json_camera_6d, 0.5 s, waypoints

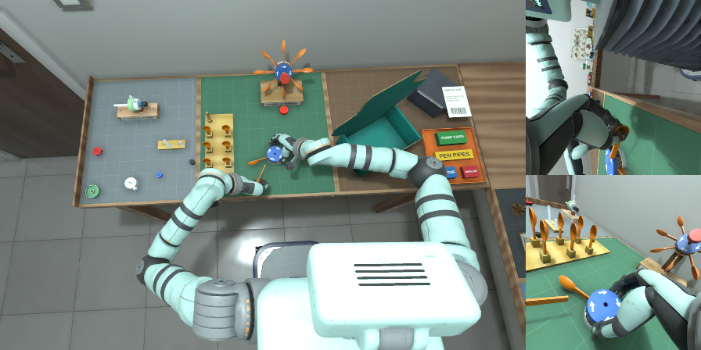R 45 -76 994, -36 40 84, -40 -88 25, 49, tips 13 6 104, 18 69 105, 3 67 105. L -11 26 950, 24 -24 94, -94 -31 16, 0, tips 12 -31 104, 18 -41 105, 3 -42 105. Base. Camera 967, 0 -27 -96
{"right": {"position": [0.045, -0.076, 0.994], "rotation": [-0.843, 0.246, -0.478, -0.399, -0.883, 0.248], "gripper": 0.049, "thumb": [0.013, 0.006, 0.104], "index": [0.018, 0.069, 0.105], "middle": [0.003, 0.067, 0.105]}, "left": {"position": [-0.011, 0.026, 0.950], "rotation": [-0.250, 0.922, 0.296, -0.938, -0.306, 0.161], "gripper": 0.000, "thumb": [0.012, -0.031, 0.104], "index": [0.018, -0.041, 0.105], "middle": [0.003, -0.042, 0.105]}, "base": [0.000, 0.000, 0.000]}

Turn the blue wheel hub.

{"right": {"position": [0.045, -0.076, 0.993], "rotation": [-0.843, 0.246, -0.478, -0.399, -0.883, 0.248], "gripper": 0.035, "thumb": [0.014, 0.017, 0.104], "index": [0.018, 0.061, 0.104], "middle": [0.003, 0.064, 0.104]}, "left": {"position": [0.001, 0.024, 0.979], "rotation": [-0.356, 0.862, 0.361, -0.904, -0.416, 0.100], "gripper": 0.000, "thumb": [0.015, -0.043, 0.100], "index": [0.017, -0.036, 0.103], "middle": [0.004, -0.039, 0.104]}, "base": [0.000, 0.000, 0.000]}
